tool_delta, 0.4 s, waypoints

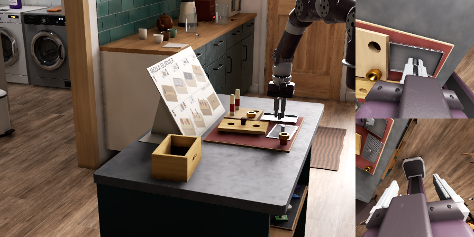R 626 356 1671, 0 100 0, 92 0 40, 94. L 382 601 1802, 0 100 1, 95 0 -32, 14. Base. Camera 1495, 0 32 95, 100 1 0

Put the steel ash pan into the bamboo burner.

R500500500 L488495443500500500486 B500500500
